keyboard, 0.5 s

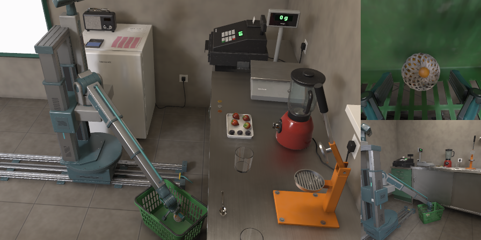R -9 1998 1621, 23 95 23, -72 0 69, 96. Base. Camera 2053, 0 59 81, 100 0 0

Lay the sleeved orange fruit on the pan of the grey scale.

> d5 f18 w5
